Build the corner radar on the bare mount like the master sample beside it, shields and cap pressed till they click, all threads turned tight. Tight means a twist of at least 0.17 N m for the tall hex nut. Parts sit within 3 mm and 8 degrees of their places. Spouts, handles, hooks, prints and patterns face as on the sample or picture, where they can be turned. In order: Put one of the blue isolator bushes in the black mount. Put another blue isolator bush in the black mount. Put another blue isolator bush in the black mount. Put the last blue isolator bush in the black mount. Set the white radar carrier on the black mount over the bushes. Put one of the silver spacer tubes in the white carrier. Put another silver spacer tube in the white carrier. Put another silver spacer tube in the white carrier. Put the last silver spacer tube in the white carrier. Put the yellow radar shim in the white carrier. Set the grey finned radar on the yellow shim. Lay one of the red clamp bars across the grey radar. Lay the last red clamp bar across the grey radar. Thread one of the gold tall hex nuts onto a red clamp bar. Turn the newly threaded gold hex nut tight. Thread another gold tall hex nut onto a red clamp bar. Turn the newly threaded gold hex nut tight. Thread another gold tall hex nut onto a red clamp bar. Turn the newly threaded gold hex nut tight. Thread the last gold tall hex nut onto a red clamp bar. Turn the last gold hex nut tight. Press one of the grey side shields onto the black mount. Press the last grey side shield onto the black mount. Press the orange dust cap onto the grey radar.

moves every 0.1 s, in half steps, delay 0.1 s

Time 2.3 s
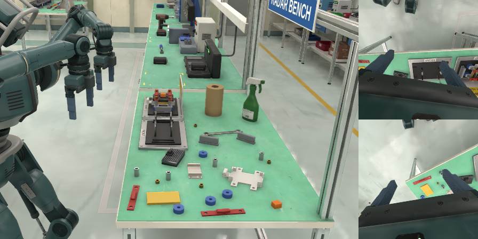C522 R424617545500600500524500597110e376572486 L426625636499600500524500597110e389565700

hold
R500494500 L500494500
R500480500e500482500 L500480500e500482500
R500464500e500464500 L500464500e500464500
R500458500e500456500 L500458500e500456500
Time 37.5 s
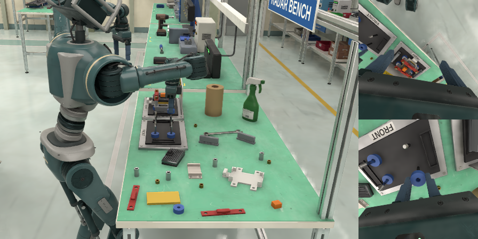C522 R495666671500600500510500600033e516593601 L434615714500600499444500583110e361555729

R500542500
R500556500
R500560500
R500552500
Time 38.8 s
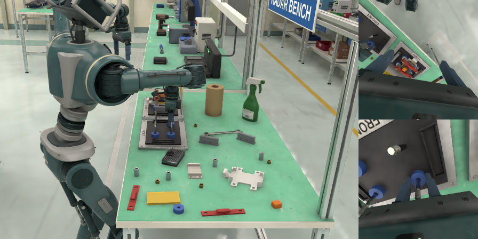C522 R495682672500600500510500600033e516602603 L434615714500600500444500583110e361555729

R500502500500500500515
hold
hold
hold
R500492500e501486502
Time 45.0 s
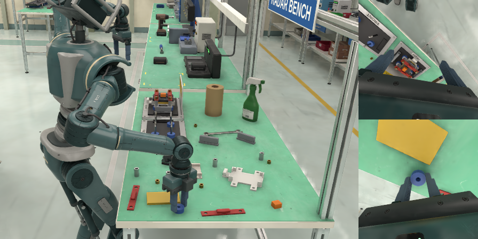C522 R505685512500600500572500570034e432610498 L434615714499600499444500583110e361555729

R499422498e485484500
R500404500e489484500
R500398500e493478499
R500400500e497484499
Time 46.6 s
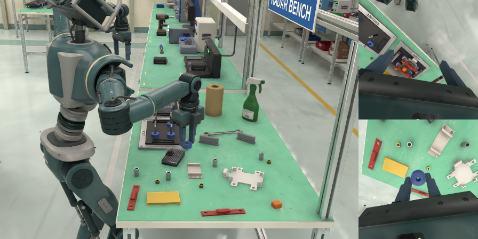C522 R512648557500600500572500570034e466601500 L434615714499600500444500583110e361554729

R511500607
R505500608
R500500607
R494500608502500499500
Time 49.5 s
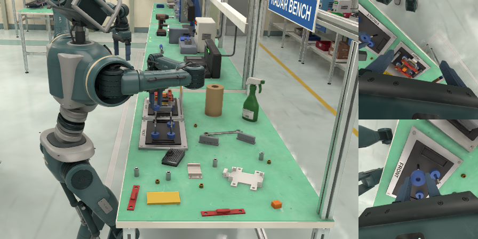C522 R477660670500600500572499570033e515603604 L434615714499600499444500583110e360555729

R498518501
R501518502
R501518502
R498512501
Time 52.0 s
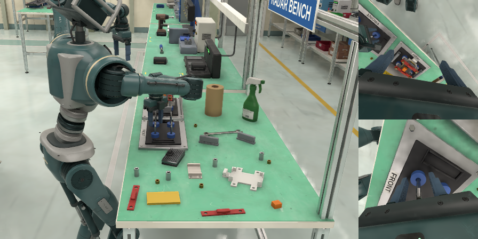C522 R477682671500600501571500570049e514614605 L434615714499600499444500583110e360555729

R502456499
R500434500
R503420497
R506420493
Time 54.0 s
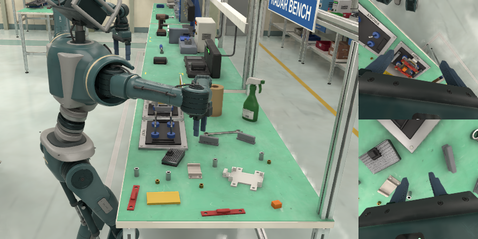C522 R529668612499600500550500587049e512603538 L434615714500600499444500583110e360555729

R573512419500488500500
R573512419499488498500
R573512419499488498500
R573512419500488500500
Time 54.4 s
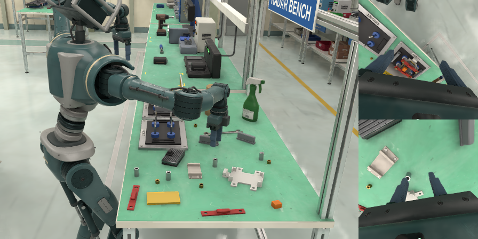C522 R545670594500600500542500591049e507603529 L434615714500600499444500583110e360555729

R575514418500490500500
R575514418499490498500
R570512422499488498500
R564510427500488500500
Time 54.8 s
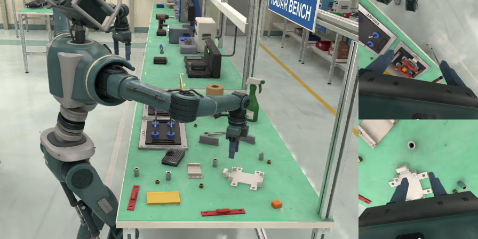C522 R560673577500600500535500594049e505604527 L434615714500600499444500583110e360555729

R551508444500492500500
R535506462499494498500e508498507
R520504480e504494505
R507500492
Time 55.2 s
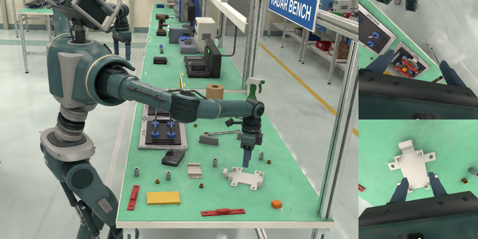C522 R569674568500600500531500595049e506604528 L434615714500600499444500583110e360555729

hold
R500500500
hold
R499504498500500500540
R500512496
R499522492
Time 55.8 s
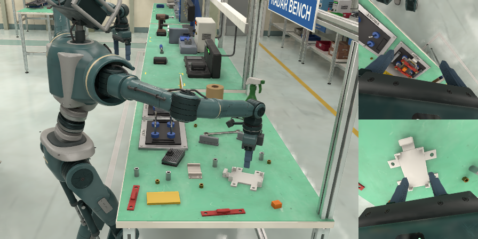C522 R569675568500600500530500595055e506604528 L434615714499600499444500583110e361554729

R498526490
R498528490
R499528492
R498528495
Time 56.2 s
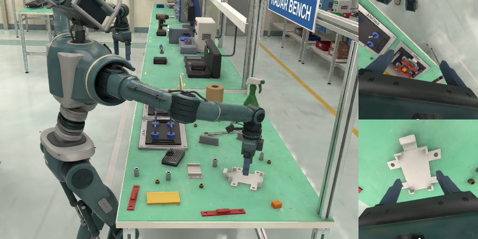C522 R568681565500600500530500595089e506605528 L434615714499600499444500583110e361554729

R498526496500502500500
R499524498
R500524500
R501524502
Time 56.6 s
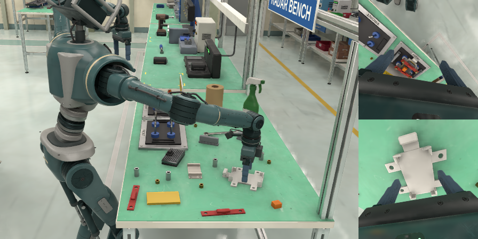C522 R568686565500600500531500595089e506607528 L434615714499600499444500583110e361554729

R500522500
R500514500
R500506500
hold
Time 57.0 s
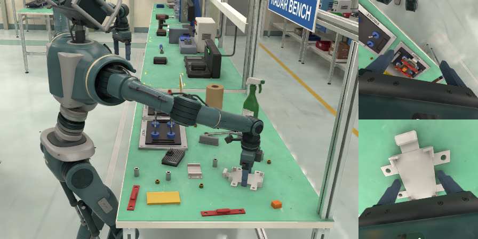C522 R568690565500600500531500595089e507608529 L434615714500600499444500583110e361554729

hold
R500502500500500500460
R500502500500500500460
R500502500500500500460
R500502500500500500460
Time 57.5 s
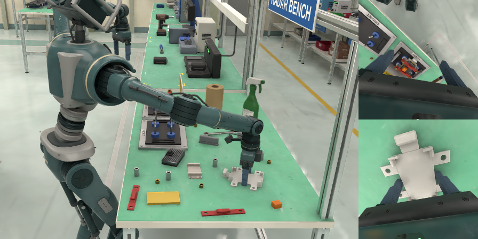C522 R568690565500600500531500595075e507608529 L434615714500600499444500583110e361554729

R500502500500500500490
R500502500500500500490
R500496500500500500490
R500482500
R497462503500498500500
R491440509500496500500
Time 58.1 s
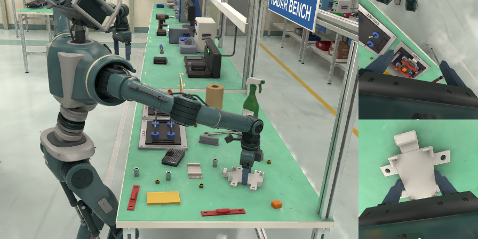C522 R568688565500600500531500595074e506607528 L434615714499600499444500583110e361554729

R479436523500494500500
R465450540500494500500
R451464557501494502500
R439472569501494502500
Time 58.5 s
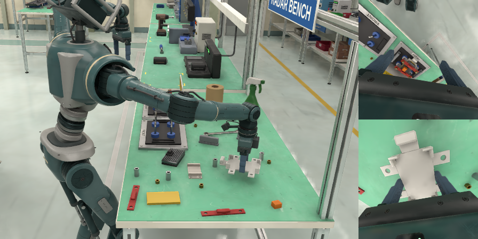C522 R563676571500600500527500596074e504604525 L434615714499600500444500583110e361554729

R433476574500492500500
R428476579500492500500
R430476578500492500500e513492514
R428476579501492502500e515492519
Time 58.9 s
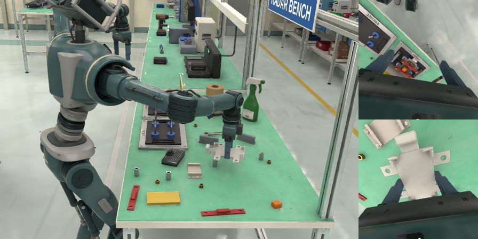C522 R548671587501600500522500598074e505603526 L434615714499600500444500583110e361555729

R429476581501492502500e521494528
R430476578501492502500
R430478578500492500500
R430476578500492500500
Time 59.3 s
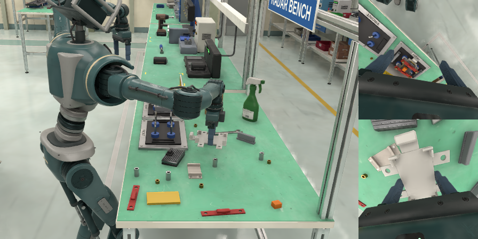C522 R533666604500600500516500599074e510602533 L434615714499600499444500583110e361555729

R430476578500492500500
R431476580501492502500
R431478580501492502500e532490571
R432478577500492500500e528486577
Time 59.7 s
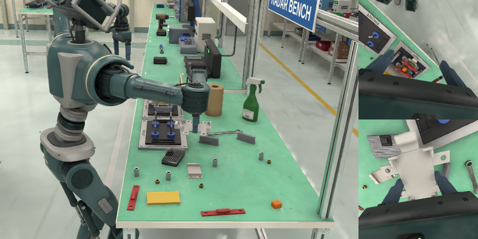C522 R518661621500600500510500599074e516601547 L434615714499600500444500583110e361555729

R430476578500492500500e525488585
R430476578502492499500e520488588
R431478580503492501500
R432478577501492502500
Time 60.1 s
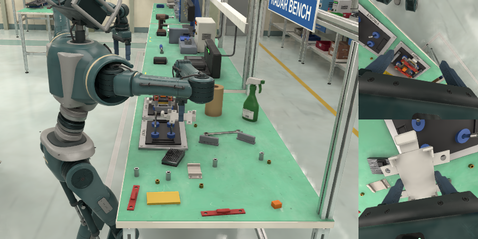C522 R503656637501600500505500600074e521599566 L434615714499600499444500583110e361555729

R435480575500492500500
R442490566500492500500
R455512551500494500500
R470540536501494502500
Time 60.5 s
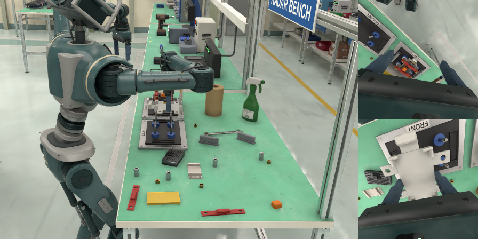C522 R489653652500600500499500600074e521598585 L434615714500600500444500583110e360555729

R480550520
R493542508502498499500
R498526501502498499500
R500510500
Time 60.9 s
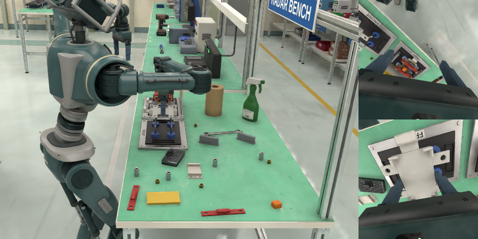C522 R486662656500600500497500600074e520603588 L434615714499600500444500583110e360555729

hold
hold
R501510502
R502520504498500501500
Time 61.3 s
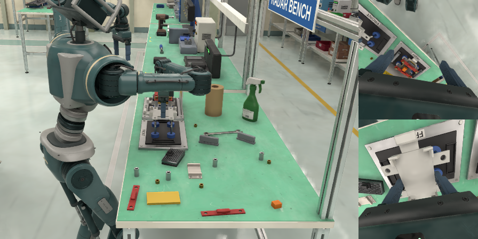C522 R486663656500600501496499600074e520603588 L434615714500600499444500583110e360555729

R502522504
R501518502
R500510500
hold
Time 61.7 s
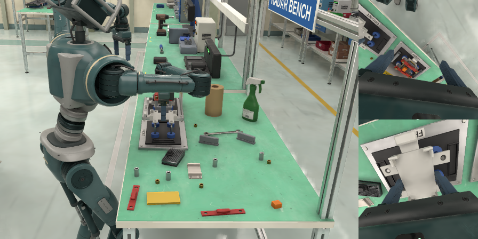C522 R486667657500600500496500600074e520605589 L434615714499600499444500583110e360555729

hold
R500510500
R500520500
R500524500
R500522500
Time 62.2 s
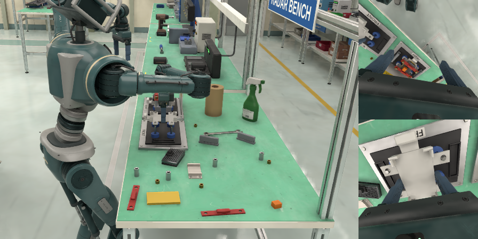C522 R486670657500600500496500600074e520607589 L434615714499600499444500583110e360555729

R500514500
hold
hold
hold
R500508500
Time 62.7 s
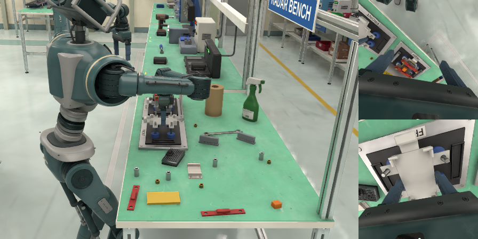C522 R486673657500600500496500600074e520608589 L434615714499600499444500583110e360555729

R500518500
R500528500
R500532500
R500528500
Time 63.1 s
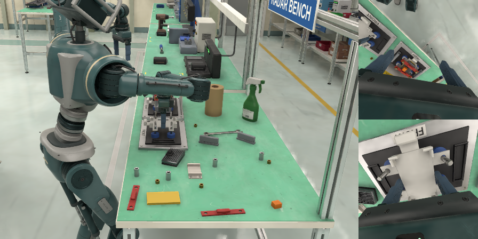C522 R486678657500600500496500600074e519611589 L434615714499600499444500583110e360555729

R500518500
R500508500
hold
hold
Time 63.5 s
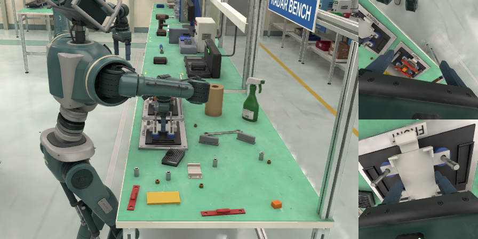C522 R486680657500600500496500600074e519612589 L434615714500600500444500583110e360555729

R500500500500500500514
hold
hold
hold
R500494500
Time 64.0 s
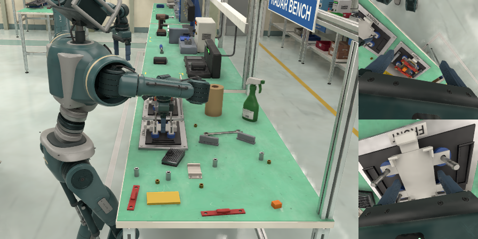C522 R486680657500600500496500600088e519612589 L434615714499600499444500583110e360555729

R500482500
R500462500
R500440500
R504428498e506454493
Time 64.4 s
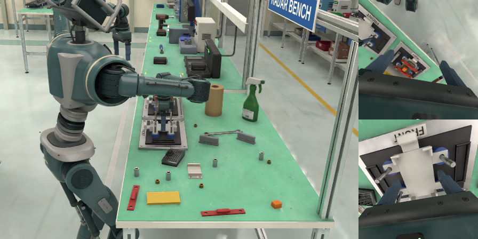C522 R486675657500600500496500600088e520609589 L434615714499600499444500583110e360555729

R508426494e506452489
R522442486e506468475 Le500498500
R540468473
R557490461
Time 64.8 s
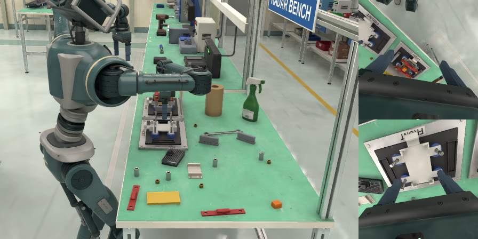C522 R490661655500600500496500600088e521601584 L434614714500600499444500583110e360554729

R570508451
R577514447
R582518443
R581520437
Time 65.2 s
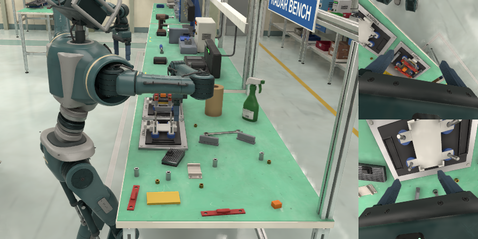C522 R505663644499600500496500600088e521602568 L434615714499600499444500583110e360554729

R577520432
R572520426
R566520422
R559520416e477494425
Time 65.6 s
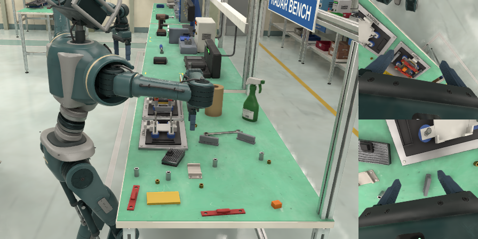C522 R521667629500600500496500600088e518604552 L434615714500600499444500583110e360554729

R554520412
R549518410
R543518406
R538518410
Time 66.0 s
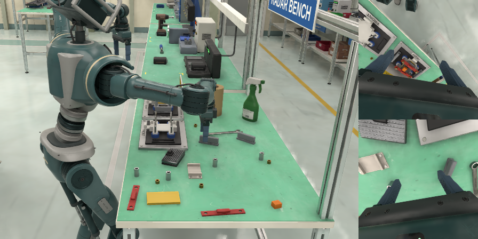C522 R533671610500600500496500600088e511604536 L434615714500600499444500583110e360555729

R533516419
R527512435
R520508456
R510504478
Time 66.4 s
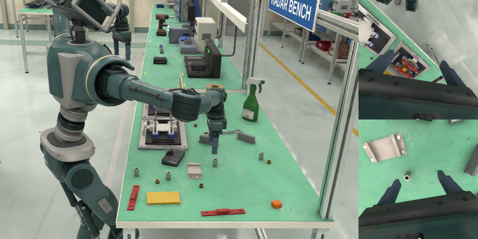C522 R539674594500600500496500600088e505604527 L434615714500600499444500583110e360555729

R505502491
hold
hold
hold
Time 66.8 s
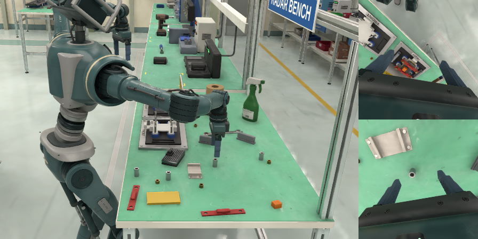C522 R540675592500600500496500600088e505604527 L434615714499600499444500583110e360555729

R498504496500500500460
R500508491500500500460
R501512488500500500460
R501514488500500500460
R501514488500500500463
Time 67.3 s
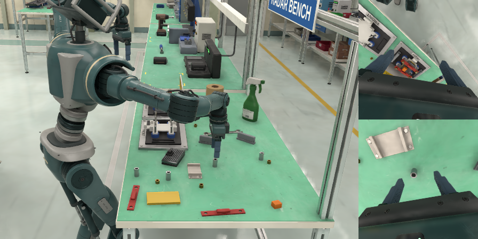C522 R541676591500600500496500600063e504604526 L434615714499600499444500583110e360555729

R501516488
R501520488
R500524491
R502526495
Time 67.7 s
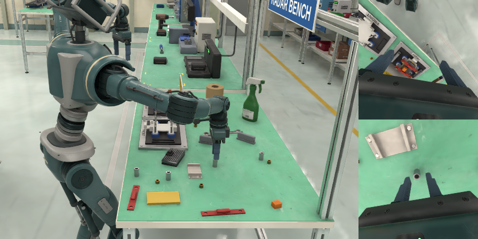C522 R541680588500600500496500600031e504605525 L434615714499600499444500583110e360555729

R501524497
R500516500
hold
hold
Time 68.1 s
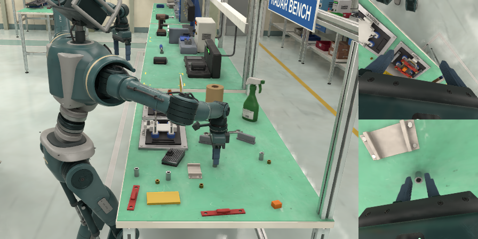C522 R541685588500600500496500600031e504606525 L434615714499600499444500583110e360555729

hold
R500500500500500500469
hold
hold
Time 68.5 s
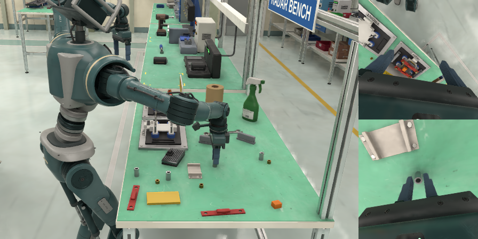C522 R541685588500600500496500600017e504606525 L434615714499600499444500583110e360555729

hold
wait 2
R500492500
R500480500
R497462503
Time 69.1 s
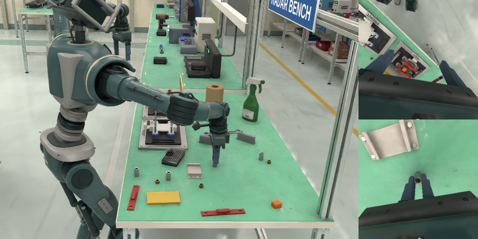C522 R541683588500600500496500600016e504605525 L434615714499600499444500583110e360555729

R492444512
R484440527
R475450547e517484519
R464466567e526488534
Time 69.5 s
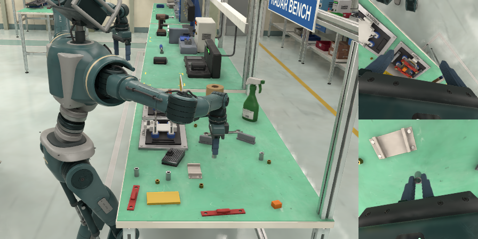C522 R539672592500600500496500600016e505603526 L434615714499600500444500583110e360555729

R457474583
R449480591
R450478593
R448478594
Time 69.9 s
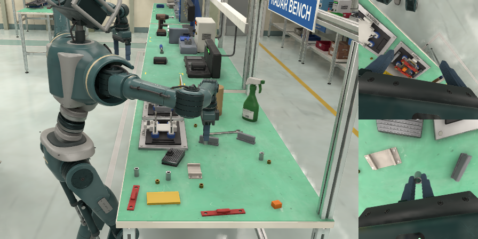C522 R529667609500600500496500600016e512602538 L434615714499600500444500583110e361554729

R448478594
R449478596
R450478593e528488591
R450478593
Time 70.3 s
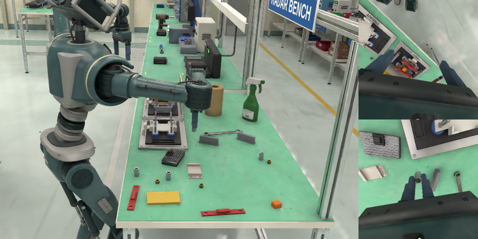C522 R518662630500600500496500600016e519601556 L434615714499600500444500583110e361554729

R448478594
R449480596
R449478596
R450478593
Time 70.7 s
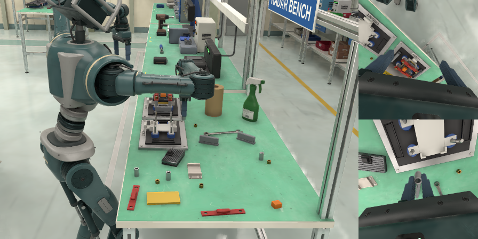C522 R507658650500600500496500600016e521600578 L434615714499600500444500583110e361554729

R453480590
R460486577
R469496558
R478508539
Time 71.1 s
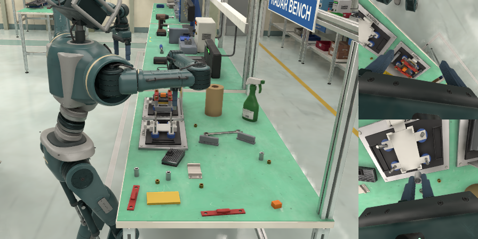C522 R497654667500600500496500600016e518599596 L434615714499600500444500583110e361554729

R489520520
R496522506
hold
hold
